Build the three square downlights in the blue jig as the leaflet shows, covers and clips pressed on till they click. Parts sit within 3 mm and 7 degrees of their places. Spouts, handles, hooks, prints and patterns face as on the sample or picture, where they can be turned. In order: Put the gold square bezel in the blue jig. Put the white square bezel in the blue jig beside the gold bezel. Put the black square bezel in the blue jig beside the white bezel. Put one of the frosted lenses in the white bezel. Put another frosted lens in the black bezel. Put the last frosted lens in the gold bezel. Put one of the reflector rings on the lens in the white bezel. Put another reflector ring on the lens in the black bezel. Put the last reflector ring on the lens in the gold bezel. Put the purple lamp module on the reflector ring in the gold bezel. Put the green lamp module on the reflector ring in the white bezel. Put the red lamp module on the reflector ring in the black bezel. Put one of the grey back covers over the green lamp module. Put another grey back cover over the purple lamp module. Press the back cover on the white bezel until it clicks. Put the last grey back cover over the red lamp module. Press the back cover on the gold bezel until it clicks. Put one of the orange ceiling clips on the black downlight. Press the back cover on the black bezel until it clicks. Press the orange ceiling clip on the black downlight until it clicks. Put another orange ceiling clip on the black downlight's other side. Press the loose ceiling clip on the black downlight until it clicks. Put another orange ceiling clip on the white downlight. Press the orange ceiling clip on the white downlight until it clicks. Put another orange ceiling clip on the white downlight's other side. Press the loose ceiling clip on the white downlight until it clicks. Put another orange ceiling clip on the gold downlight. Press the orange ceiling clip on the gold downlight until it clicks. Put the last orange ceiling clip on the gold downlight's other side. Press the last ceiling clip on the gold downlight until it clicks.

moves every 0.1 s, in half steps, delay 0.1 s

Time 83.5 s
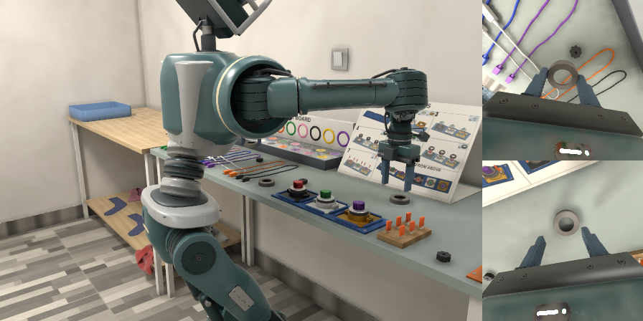C516 R616609542500600500552500415068e590530476 L513597652500600501594501466055e437533655

R506512501 L542494399497520500500
L542494399500520500500e575502516
L542496399500518500500e585498513
R500500500 L542496399499518498500
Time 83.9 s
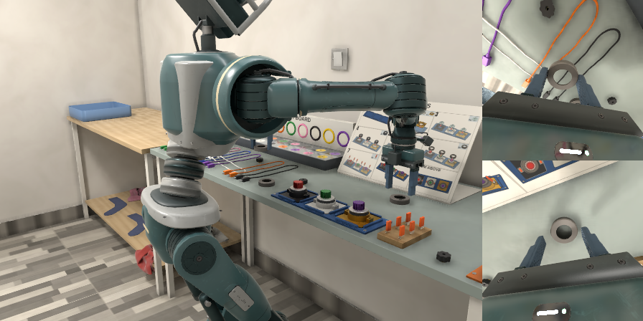C516 R618611542500600500552500415068e590532477 L522596630500600501588501453055e451534659

L540496397499518498500
L542496399499518498500
L542496399498518501500
L542498399498518501500e617504472
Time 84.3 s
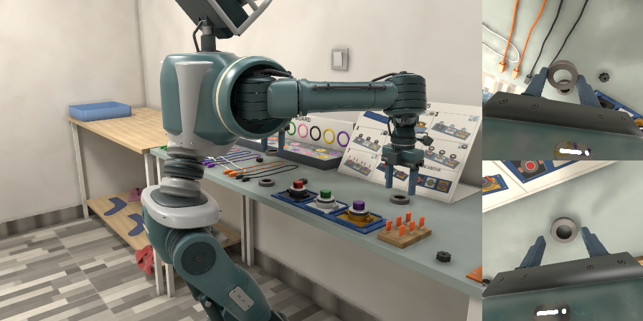C516 R618611542500600500552500415068e590532477 L531595608500600500581500441055e473535659

L542498399499520498500e616500459
L542500399499520498500e610502454
R500502500 L542502399499518498500
L542502399500518500500
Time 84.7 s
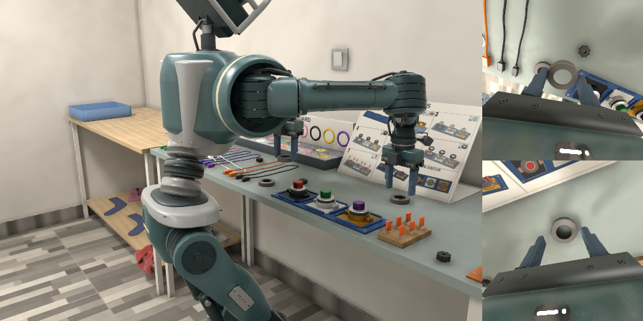C516 R618611542500600500552500415068e590532477 L540595586500600500572500430055e498536652

L540500397500518500500
L539504399499520498500
L542508399499520498500
L542508399499520498500
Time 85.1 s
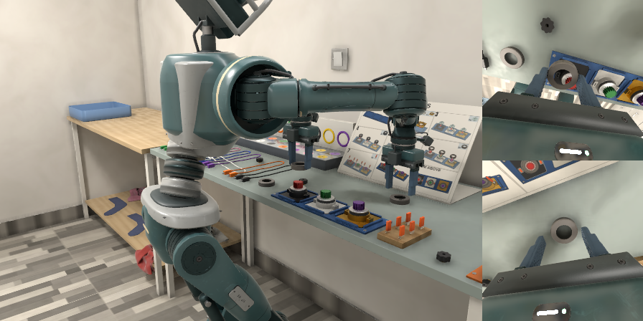C516 R618611542500600500552500415068e590532477 L549596564500600500561500421055e519538636

L542508399499518498500
L540508400499518498500
L538510404500518500500
L532516419500514500500
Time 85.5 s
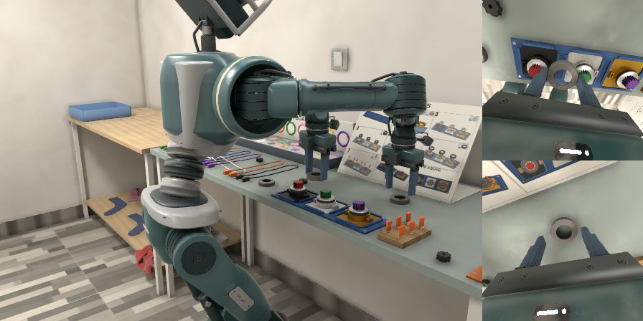C516 R618611542500600500552500415068e590532477 L558597543500600500550500413055e533539616

L524520444499510498500
L513516471
hold
hold
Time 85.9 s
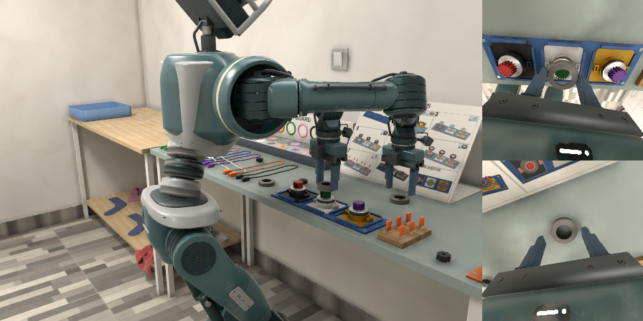C516 R618611542500600500552500415068e590532477 L562601532500600500544500410055e537541603

hold
hold
L498504501
L496508501
L497516500
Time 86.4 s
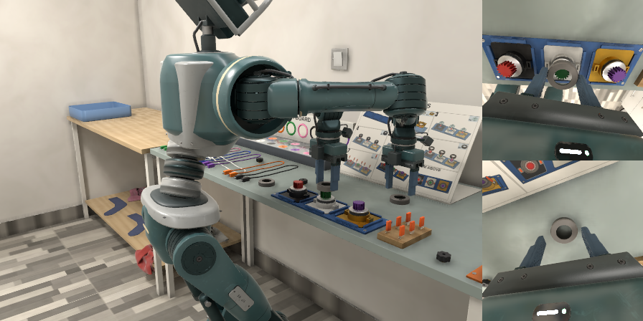C516 R618611542500600500552500415068e590532477 L562601532500600500544500410055e537541603

L500522500
L500526500
L500524500
L500516500
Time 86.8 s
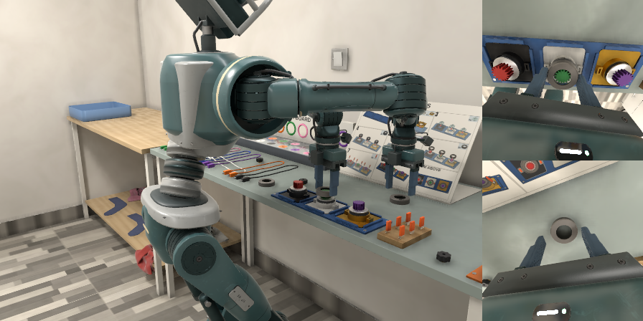C516 R618611542500600500552500415068e590532477 L562605532500600500545500410055e537544603

L500510500
hold
R500502500 L502502499
R500512497 L503504500
